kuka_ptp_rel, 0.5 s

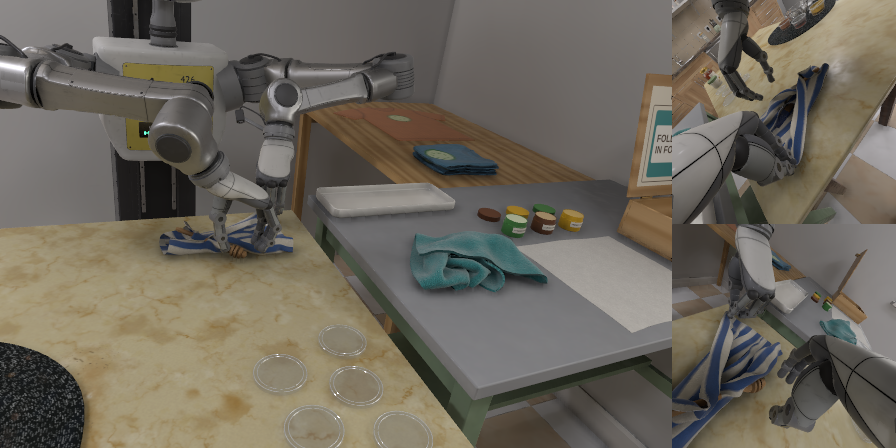R joints 94 43 -79 84 122 -57 -36, 679 -5 812, -1 0 -100, 0 100 0, 42, tips 14 22 134, 25 80 136, 7 80 135, -11 80 131. L joints 89 65 -83 140 64 -68 76, 519 107 789, -12 6 -99, -90 42 14, 0, tips 18 -48 134, 26 -55 136, 6 -51 134, -11 -51 131. Torso joints 465. Base. Camera 1417 -284 1245, -76 48 -44, 48 87 13

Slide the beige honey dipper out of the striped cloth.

R: PTP_REL {A1 -1.31, A2 -0.14, A3 -2.27, A4 2.63, A5 -1.35, A6 4.09, A7 1.08}
R: GRIP(41.9)
L: PTP_REL {A1 -0.08, A2 0.03, A3 -0.03, A4 0.00, A5 -0.09, A6 0.05, A7 -0.01}
